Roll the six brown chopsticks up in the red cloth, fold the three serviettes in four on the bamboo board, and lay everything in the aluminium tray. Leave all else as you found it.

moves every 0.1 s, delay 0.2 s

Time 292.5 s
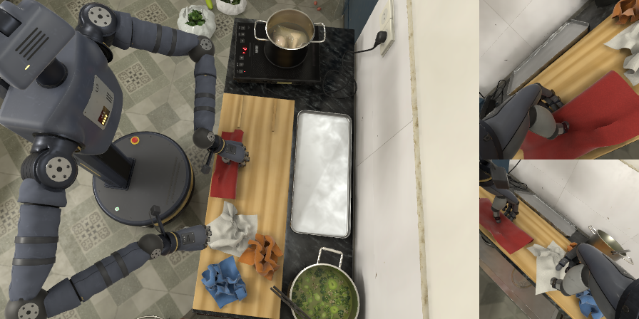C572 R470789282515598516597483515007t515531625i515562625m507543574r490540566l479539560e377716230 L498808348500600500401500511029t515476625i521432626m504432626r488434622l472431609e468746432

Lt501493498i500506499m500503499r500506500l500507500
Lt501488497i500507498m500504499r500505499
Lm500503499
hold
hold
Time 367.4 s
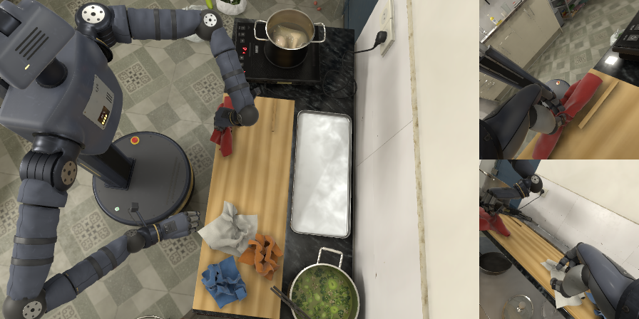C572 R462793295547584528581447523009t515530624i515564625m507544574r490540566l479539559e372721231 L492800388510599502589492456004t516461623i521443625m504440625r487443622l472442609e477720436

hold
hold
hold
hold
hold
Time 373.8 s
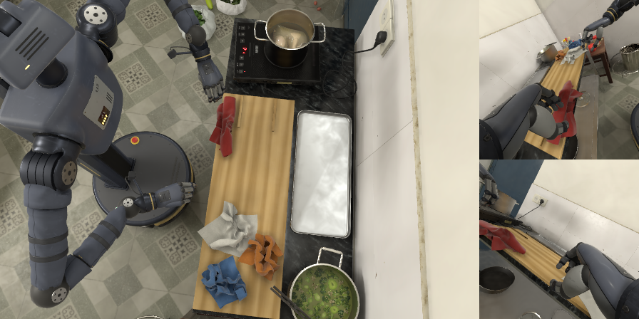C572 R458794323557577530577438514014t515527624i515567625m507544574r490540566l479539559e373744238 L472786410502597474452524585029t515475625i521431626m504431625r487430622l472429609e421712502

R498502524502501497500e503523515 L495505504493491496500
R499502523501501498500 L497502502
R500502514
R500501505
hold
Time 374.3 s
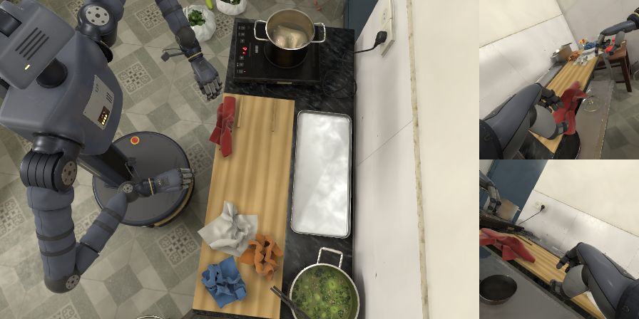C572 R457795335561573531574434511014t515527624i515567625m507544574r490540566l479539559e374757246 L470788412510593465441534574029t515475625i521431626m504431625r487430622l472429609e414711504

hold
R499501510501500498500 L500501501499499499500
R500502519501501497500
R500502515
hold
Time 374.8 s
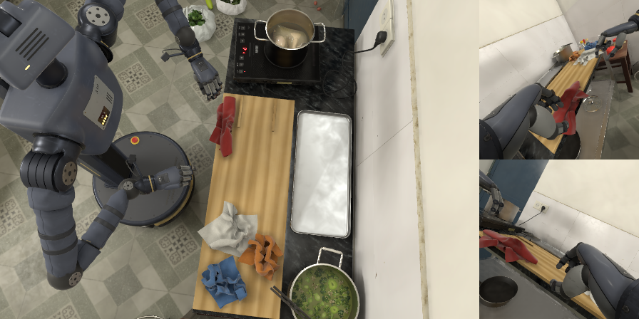C572 R457795338562572531573433510014t515527624i515567625m507544574r490540566l479539559e374760249 L470788412511593465441535573029t515475625i521431626m504431625r487430622l472429609e414711504

hold
hold
R500500500 L499500500
Li500499500
Lt500504501i500494501m500504498r500501500
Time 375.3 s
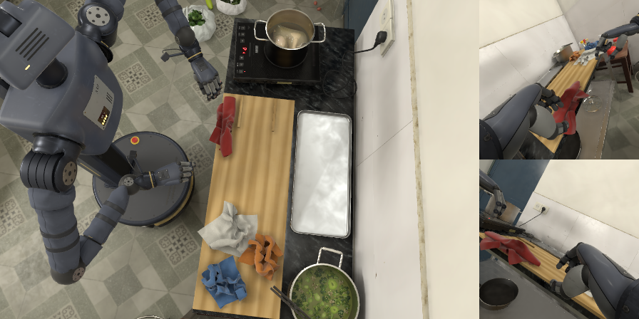C572 R457796341563571531573432510014t515527624i515567625m507544574r490540566l479539559e374764252 L470788412511593465441535573029t515475625i521431626m504431625r487430622l472429609e414711504

Lt500515502i498482502m501517486r501513493l502505499
Lt500527501i496472500m501524469r502526476l506523488
Lt500530498i495472497m502521460r502528455l507533469
Lt500523496i496481496m501507468r503516458l504524458
Lt500512497m501500482r501503471l501509465
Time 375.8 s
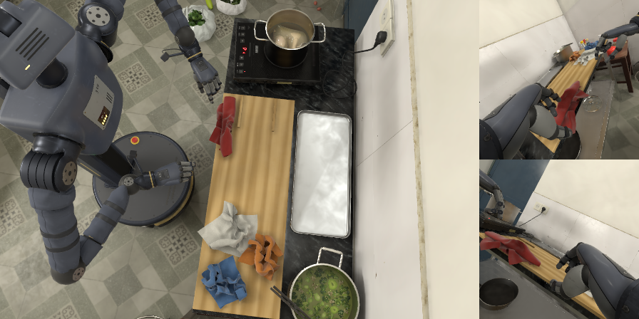C572 R457796341563571531573432510014t515527624i515567625m507544574r490540566l479539559e374764252 L470788412511593465441535573050t515496627i518408627m505452602r488451605l476445603e414711504

Lm500500491l500500481
Lr500499495l501500493
Ll501500497
Lm500500499
hold
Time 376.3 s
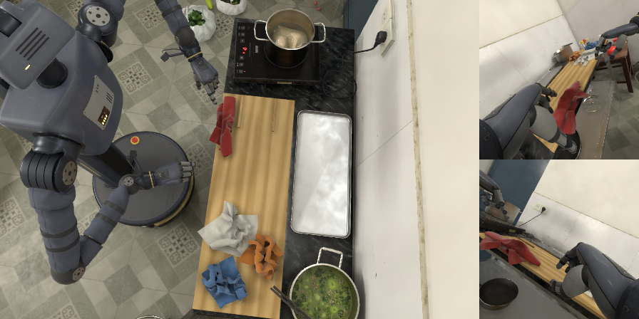C572 R457796341563571531573432510014t515527624i515567625m507544574r490540566l479539559e374764252 L470788412511593465441535573072t515512623i515394624m506457575r490460567l479462560e414711504

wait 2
R500501502501500500500t500498500i500502500 L498501499498500499500t500497501i500503501
R500503505501500499500 L497504500496498497500t500488502i500511502
R501504508501499498500i500502500 L497508501495495495500i500511501
R502505511501499498500 L496509500493493493500t500488500i500513500
R502505512501500498500 L496510500493493492500t500491500i500511500e502507499
R501506511501500498500e500508506 L495509500492493492500t500491499i500513500e501511499
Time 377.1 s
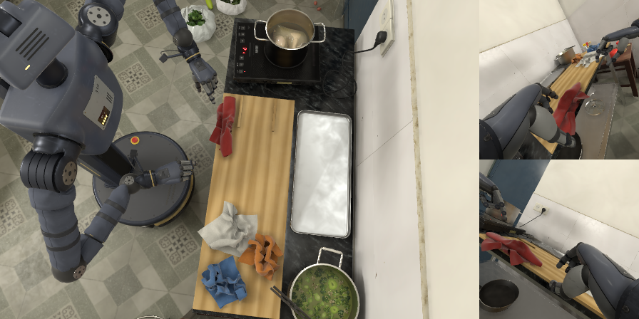C572 R457797342564570531572431509016t515525624i515568625m507544574r490540566l479539559e374765254 L469789412514591461441540570061t515505625i515402626m506457574r490460567l479461560e413712504

R501506511501500497500 L495509499492493493500t500489500i500506500
R502506511501500497500 L494511499491493493500t500496500i500505500
R502506511501500498500 L495511499491493493500t500496500
R502505511501499498500 L496509499492493493500t500501500i500501500
R502506511501499498500 L495510499492493493500t500496500i500505500m500500499r500500499l500499499
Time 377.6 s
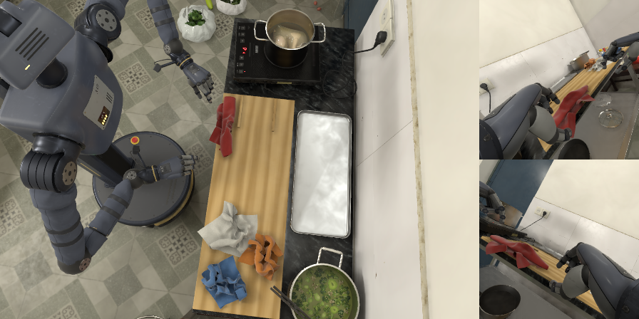C572 R458800349567566533568427508017t515525624i515569625m507544574r490540566l479539559e375771259 L467795411534580451439558554036t515489625i515418625m506457574r490460567l479461560e415717503

R502506511500500497500 L495510498492494492500t500498500i500501500m501500500l500499500
R502505511500500497500 L496510497493494492500t500497500i500503500
R502506511501500498500 L498511497494493492500t500499500i500498500m500500501l500500501
R502506511501500498500 L499511496495493491500
R502506511501500498500 L500512495495493490500
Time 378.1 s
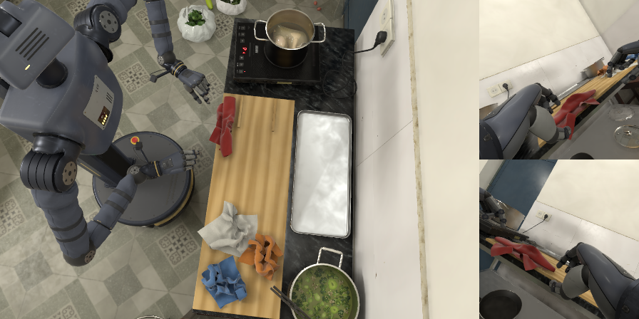C572 R460803355570563534565424508017t515525624i515569625m507544574r490540566l479539559e376775265 L466799410551567445443574537032t515486624i515422625m507457574r490460566l479461559e419728500

R502506511501500497500 L500512494495493490500
R502506511501500497500 L501512494496493491500
R502505511501500497500 L501513494496493491500
R503506511 L501513494496493490500e505529481
R503506511500501498500 L501512494496494490500
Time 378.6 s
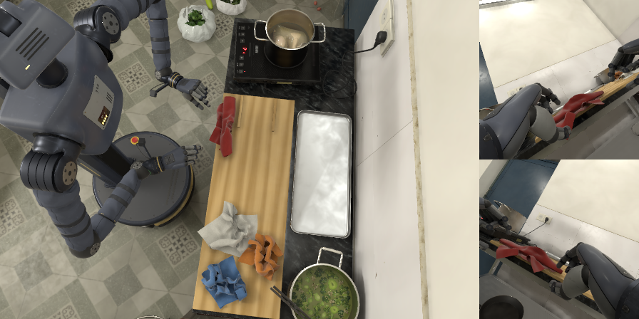C572 R461806361573559535561421506017t515525624i515569625m507544574r490540566l479539559e377779271 L467805407568551447453586522032t515486625i515420625m506457575r490460566l479461560e422744492

R502506511500501497500 L503512493496494491500
R502506510500501497500 L506510493496494492500
R503506510500501497500 L511508494497495494500
R503507511500501497500 L521504494498497496500
R503506511500501497500 L527502494
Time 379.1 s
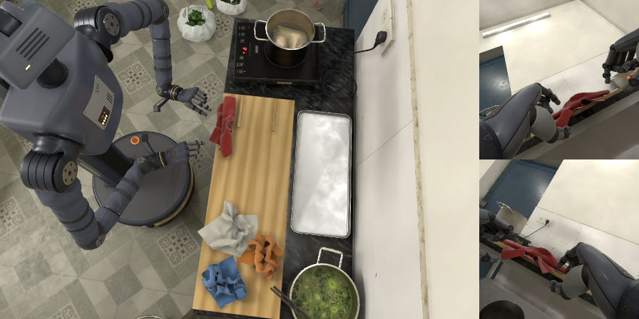C572 R462809367576555535557418505017t515525624i515569625m507544574r490540566l479539559e379783278 L468811404581534452467594510032t515486625i515420625m506457575r490460566l479461560e423758482

R502505509501500498500 L524500495
R501504506500500498500 L517499496
L509499498
hold
hold
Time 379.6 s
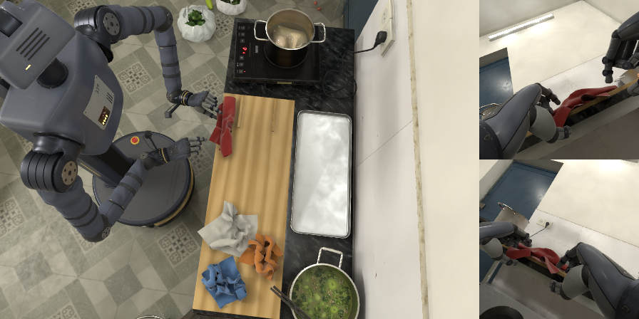C572 R464812372579551534553415504017t515525624i515569625m507544574r490540566l479539559e382785284 L480812402584530454470595508032t515486625i515420625m506457575r490460566l479461560e426762477

L500500500
hold
hold
hold
hold
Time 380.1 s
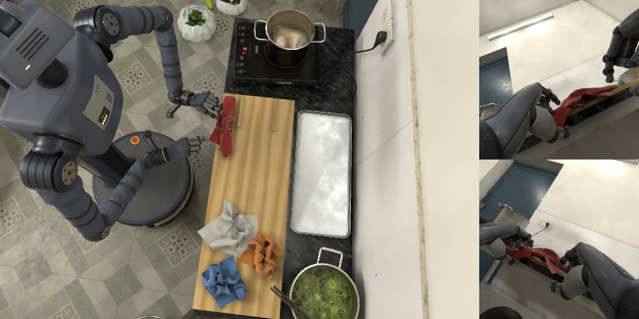C572 R464812372579551534553415504017t515525624i515569625m507544574r490540566l479539559e382785284 L481812401584530454470595508032t515486625i515420625m506457575r490460566l479461560e427761477

hold
hold
hold
hold
R502500500 L500498501
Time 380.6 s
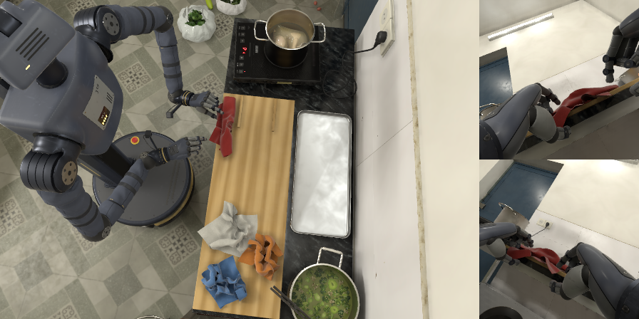C572 R464812372579551534553415504017t515525624i515569625m507544574r490540566l479539559e382785284 L481812401584530454470595508032t515486625i515420625m506457575r490460566l479461560e427762477

R504500501 L500497502
R506500502 L501496503
R506500502 L501495503e503494503
R507500502 L501494503
R507500502 L500493503
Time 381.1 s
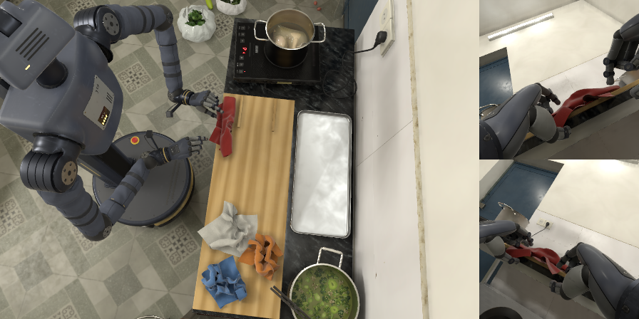C572 R465812373579551534553415504017t515525624i515569625m507544574r490540566l479539559e383785285 L481811402584530454470595508032t515486625i515420625m506457575r490460566l479461560e426761478

R507500502 L500494504
R507500502 L499494504
R507500502 L498495504
R507501502 L498495504
R507501502 L498495505
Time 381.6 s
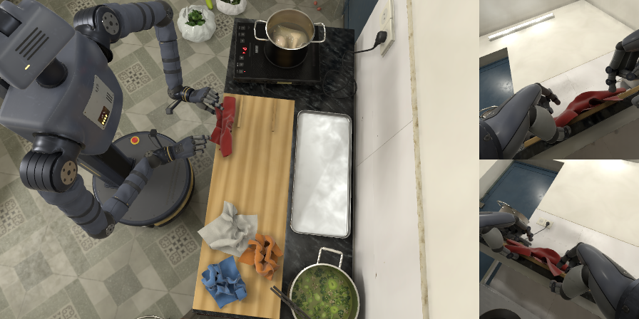C572 R469812374579551534553415504017t515525624i515569625m507544574r490540566l479539559e385785287 L481807404584530454470595508032t515486625i515420625m506457575r490460566l479461560e427758481

R506500503 L497496505
R505500502 L497497504
R504500501 L498498502
L499499501
hold
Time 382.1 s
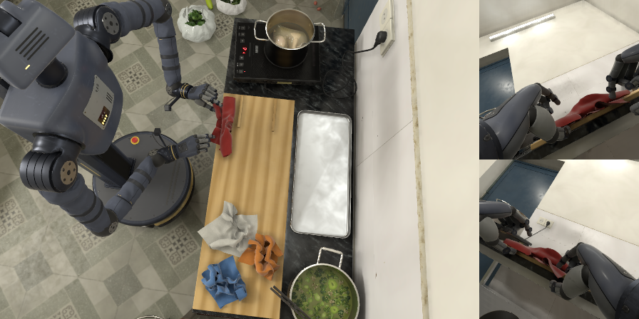C572 R472812375579551534553415504017t515525624i515569625m507544574r490540566l479539559e387786288 L480805406584530454470595508032t515486625i515420625m506457575r490460566l479461560e426755483

hold
hold
hold
hold
hold
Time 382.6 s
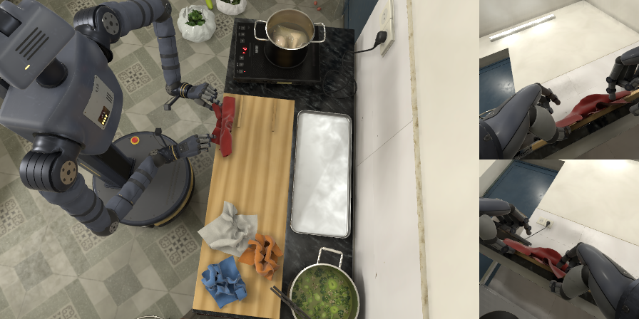C572 R473812375579551534553415504017t515525624i515569625m507544574r490540566l479539559e388786289 L479805407584530454470595508032t515486625i515420625m506457575r490460566l479461560e426755483

hold
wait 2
Rt500504500i500495500 L499500501500500501500t500495500i500505500
L499501502501500502500
R500499500t500504500i500495500 L498502502501500502500t500495500i500505500
Rt500504500i500495500 L498503502501500502500t500496500i500505500
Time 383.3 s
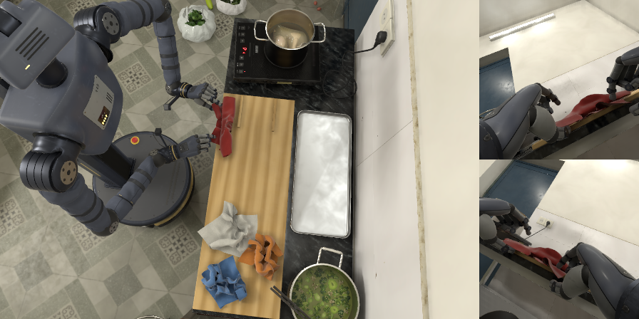C572 R473812375579551534553415504014t515527624i515567626m507544574r490540566l479539559e388786289 L479805407583531454469595508029t515484625i515423625m506457575r490460566l479461560e426755483

R501499499i500495500 L499503503500500502500t500496500i500505500
Rt500503500i501494500 L499502503500500502500t500496500i500505500
Rt500503500i501494500 L498502503501500503500t500495500i500505500
Rt500504500i501494500 L498503502t500495500i500505500
R500499500i501494500 L499503502501500502500t500495500i500505500
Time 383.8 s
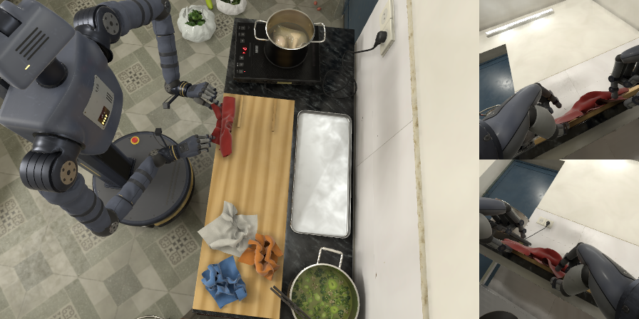C572 R473812375579551534553415504005t515532624i516559626m507544574r490540566l479539559e388786288 L478806408582535454465593509019t515477625i515430626m506457575r490460566l479461560e425754484

Rt500504500i501494499 L499502502500500502500t500495500i500505500
Rt500504500i501494499 L498502503500500502500t500495500i500506500
R500499499i500495499 L498502502501500503500t500495500i500506500
Rt500504500 L499502502t500495500i500506500
Rt499505500i500496499 L499502502501500502500t500495500i501506500
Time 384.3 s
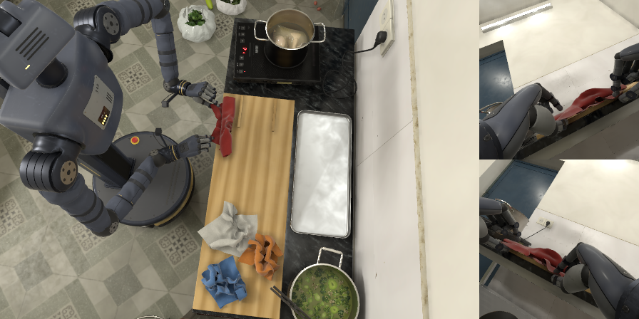C572 R474812375579551534553415504000t515537624i517551626m507544574r490540566l479539559e388786288 L477808410580539455462592510007t515470625i516438626m506457575r490460566l479461560e424753486

Rt500506500 L498503503501500502500t500495500i501506500
R500499500t500507500 L498502503500500502500t500495500i501506500
Rt500506499i500498499 Lt500495500i501506499
Rt501509497i501493498r500500499 L500500500t500494500i501506499
Rt501514495i502488496m500500497r500500497l500500497 Lt500494499i501506498
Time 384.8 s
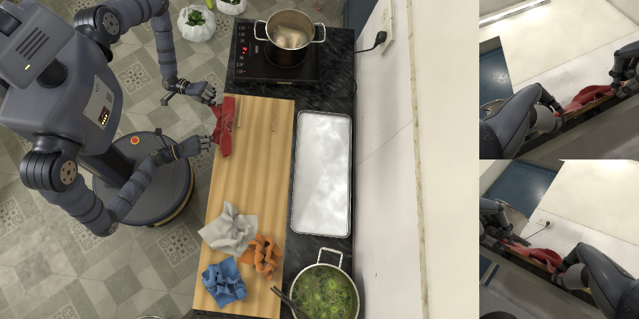C572 R474811375579551534553415504000t515538626i517551625m507544574r490540566l479539559e388786288 L477809411579542455458590511000t515463625i517446626m506457575r490460566l479461560e424752487

Rt502517494i503486494 Lt500492499
Rm500500497r500500497l501500497 Lt500495498i500503499
Rm500500497r500500497l501501498 Lt501489496i501508497m500500498l500500499
Rt501514495m500500497l501501498 Lt501484495i502513495m500500497r500500497l500500497
Ri496490496m500500497r500500497l500500498 Lt501482495i502514495m500500497l501500497
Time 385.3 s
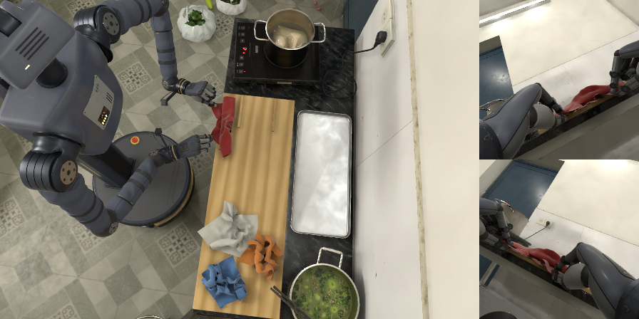C572 R474811375579551534553415504000t514542625i523548625m507544570r490540562l479539556e388786288 L477809411579542455458590511000t515462626i517449625m506457575r490460566l479461560e424752487

Rm500500497l500500498 Lm500500497r500500497
Rm500500497r500501497l500500498 Lm500500497r500500497l501499498
Ri499489495m500500497l500501498 Lm500500497l500500498
Rm500500497r500501498 Lm500500497r500500497l500500498
Rm500501498r500501498l500501499 Lm500500497r499500497l500500498
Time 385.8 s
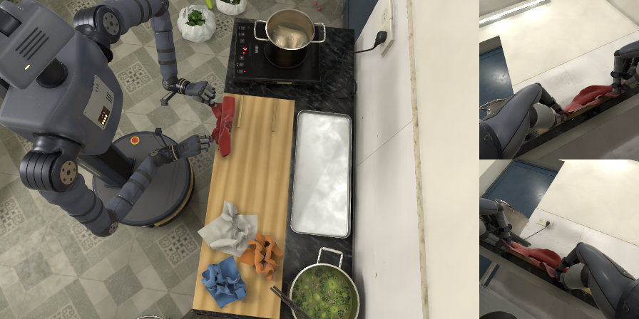C572 R474811375579551534553415504000t508546623i519547624m507544566r490541558l479540553e388786288 L477809411579542455458590511000t515460626i517449625m506456570r491460562l479460556e424752487

Rm500501498l500501499 Lm500500497l500499498
Rr499501499 Lm500500497r500499498l500499498
Rr499501499 Lm500500497r500499498l500499498
Lm500499498
Lm500499498r500499499l500499498
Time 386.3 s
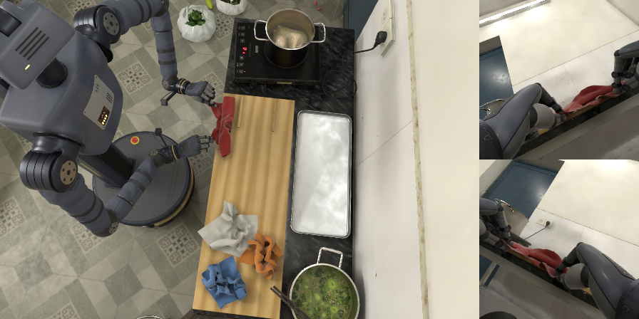C572 R474811375579551534553415504000t507546623i518547624m507545563r490542556l478542551e388786288 L477809411579542455458590511000t515460626i517449625m506456565r490459558l478459553e424752487

Rr500501500 Lm500499499
Lr500498499
hold
hold
hold
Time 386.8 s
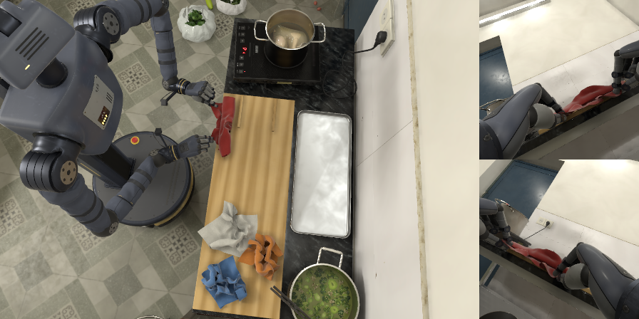C572 R474811375579551534553415504000t507546623i518547624m507545562r490543556l478542551e388786288 L477809411579542455458590511000t515460626i517449625m506455563r490458556l478458551e424752487

hold
hold
hold
hold
hold
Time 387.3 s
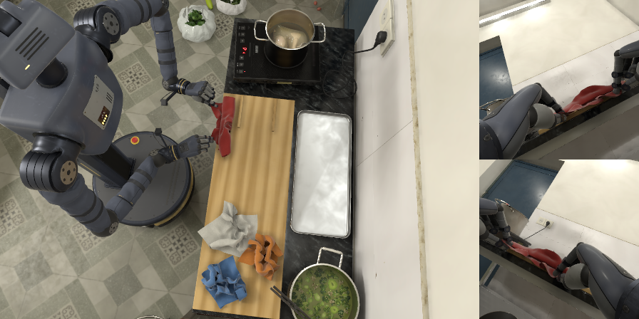C572 R474811375579551534553415504000t507546623i518547624m507545562r490543556l478542551e388786288 L477809411579542455458590511000t515460626i517449625m506455563r490457556l478458551e424752487

hold
hold
hold
hold
hold
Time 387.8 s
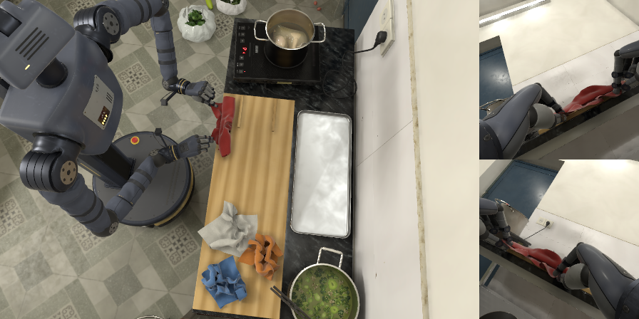C572 R474811375579551534553415504000t507546623i518547624m507545562r490543556l478542551e388786288 L477809411579542455458590511000t515460626i517449625m506455563r490457556l478458551e424752487

Le491502502
Le483505504
Le479506504
Le479506503
Le479506502
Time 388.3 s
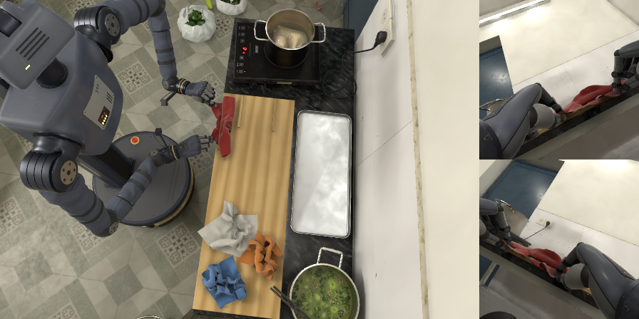C572 R474811375579551534553415504000t507546623i518547624m507545562r490543556l478542551e388786288 L477809411579542455458590511000t515460626i517449625m506455563r490457556l478458551e420753488

Le479507501
Le478507500
Le478507498
L500500500e478507497
Le477508497
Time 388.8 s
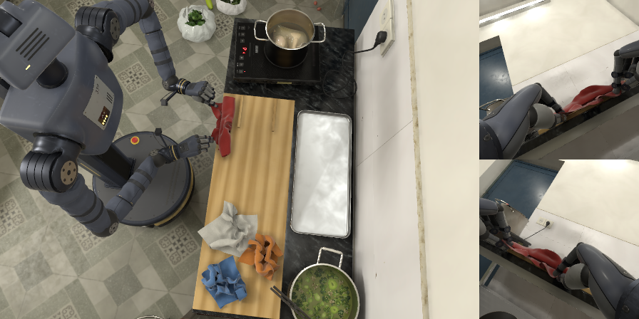C572 R474811375579551534553415504000t507546623i518547624m507545562r490543556l478542551e388786288 L477809411579542455458590511000t515460626i517449625m506455563r490457556l478458551e409756488

Le476508496
Le476508494
Le476508493
Le476509491
Le476509490
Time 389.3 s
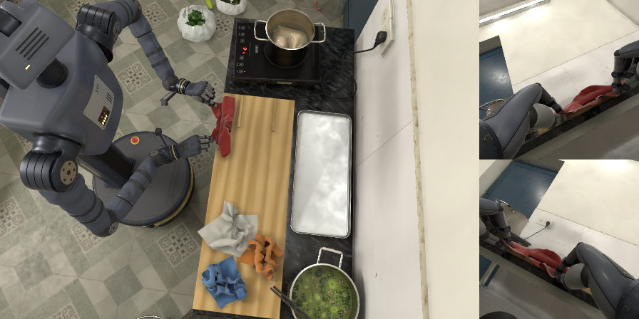C572 R474811375579551534553415504000t507546623i518547624m507545562r490543556l478542551e388786288 L477809411579542455458590511000t515460626i517449625m506455563r490457556l478458551e396760486

R500499500500501501500 L501499500501501502500
R501497499500501503500 L501497501501502504500
R503495499500501506500 L503495501502503506500
R503493498500501507500 L504495502503504508500
R503492497500501508500 L504493501503505509500
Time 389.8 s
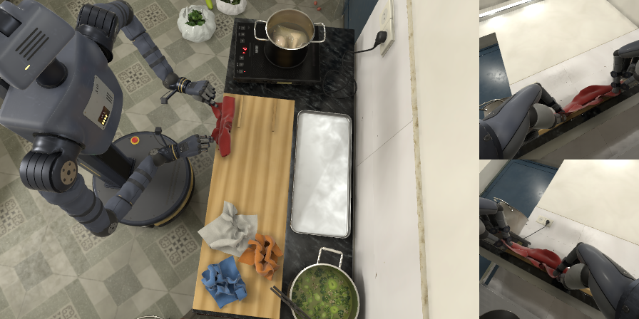C572 R474810374578553533555417504000t507546623i518547624m507545562r490543556l478542551e387786288 L477809411576546454455588513000t514460626i517449625m506455563r490457556l478458551e388762484

R503492497499501508500 L504493501503505509500
R503492498499501508500 L505493501503504509500
R503492498500501508500 L505494502503504509500
R504493498500501508500 L505494502503505509500
R505494498500502509500 L505495501504505509500
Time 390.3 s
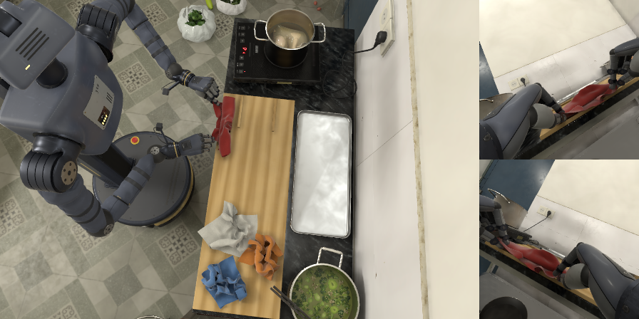C572 R475807373570565531567426503000t507546623i518547624m507545562r490543556l478542551e384786288 L479806412563560451442578522000t514460626i517449625m506455563r490457556l478458551e391754491

R505495498500502510500 L505495500504505509500
R505496499500501510500 L505496500504504509500
R505496498500501510500 L506496501505504509500
R505495498500501510500 L505496500505504509500
R505495499499501511500 L506496500504505509500e495505497
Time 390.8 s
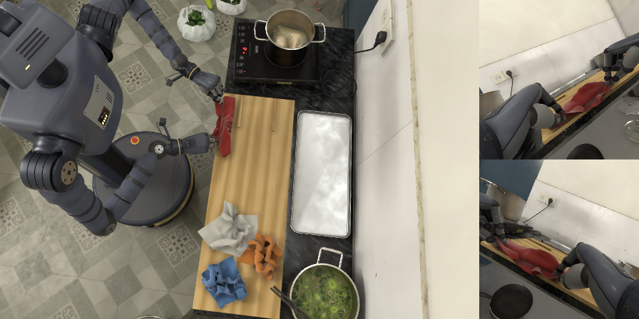C572 R477804372558576530579439501000t507546623i518547624m507545562r490543556l478542551e386786289 L481804412547573451432566533000t514460626i517449626m506455563r490457556l478458551e395748495

R506495499499501511500 L505496498504505509500e482520487
R505496499500501510500 L505496500505504509500e479528481
R505496498500501510500 L505498502505504509500e490521485
R506497498500500511500 L505498501505504508500
R506498499500500511500 L507498500505504508500
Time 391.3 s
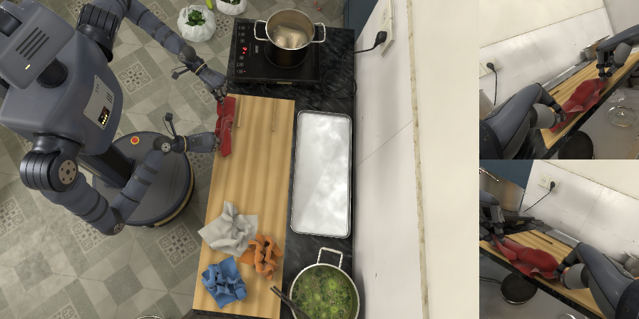C572 R480803371543586529590455500000t507546623i518547624m507545562r490543556l478542551e394785289 L483802412530584455425550544000t514459625i517449626m506455563r490457556l478458551e390754491

R506499499500501511500 L506498499506503509500
R506498499500501511500 L506498500506503508500
R505498499500500511500e519495502 L505499500506503508500
R506498498500500511500 L505499499506503508500
R506499498500500511500 L506499499505503508500
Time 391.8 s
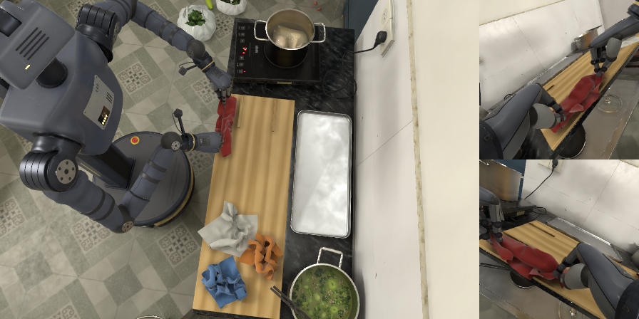C572 R482802371525593529597475499000t507545623i518546624m507545562r490543556l478542551e402784291 L486802413514592462422534553000t514459625i517449626m506455563r490457556l478458551e395758488

R506499499500501511500 L506499499505504508500
R506499499500501511500 L506499499506504509500
R506499499500500511500 L506499499506503508500
R506500499500500511500 L506499499506501508500
R506500499500501511500 L505500498507500509500
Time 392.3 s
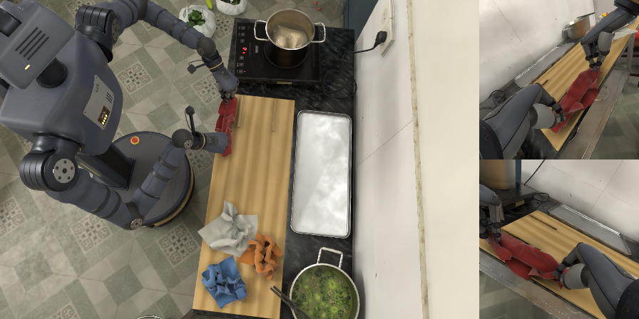C572 R485802370505596529600495498000t507545623i518546624m507545562r490543556l478542551e411781293 L488802412497596472422515561000t514459625i517449626m506455563r490457556l478458551e406757488

R506500499500501511500 L505500498507500509500
R506500499500500510500 L506501499507500508500
R506501499500500510500 L506500499506500508500
R506501499500501511500 L505500498506500508500
R506501499500501509500 L504500498506500507500
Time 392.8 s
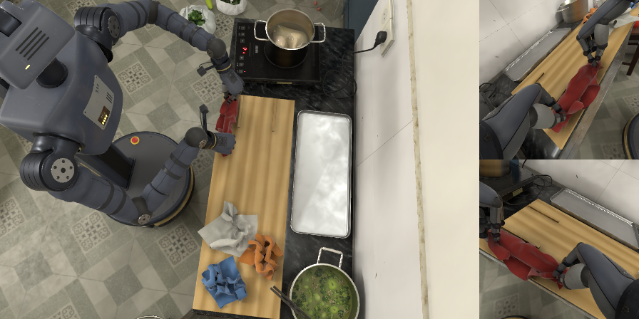C572 R487802370488595529599513498000t507545623i518546624m507545562r490543556l478542551e418779297 L491802412483597483422497562000t514459625i517449626m506455563r490457556l478458551e417758484

R504500499500500507500 L503501499505500505500
L502500500503500503500
hold
hold
hold
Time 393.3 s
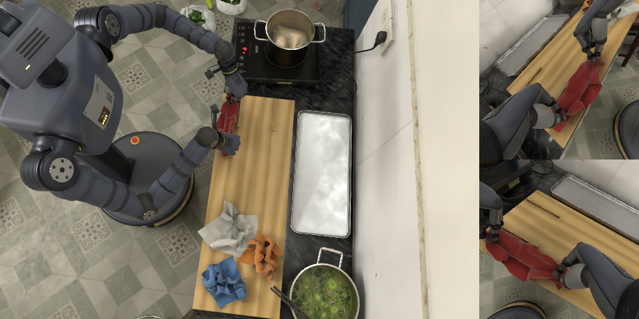C572 R489802369474592529596528497000t506545623i518546624m507545562r490543556l478542551e424776300 L492802412472596492423482561000t514459625i517449626m506455563r490457556l478458551e425759480

hold
hold
R500500500
hold
hold
